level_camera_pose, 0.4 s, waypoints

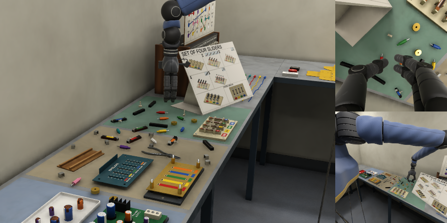R 17 523 1756, -2 100 -4, 9 -4 -100, 14, tips 0 -19 177, 15 17 178, -15 18 178. Base. Camera 1465, 1 32 95, 100 -2 0
R504631689498600496509496400014t500500500i500500500m500500500 B500500500

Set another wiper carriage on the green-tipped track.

R475633715499600501492501400014
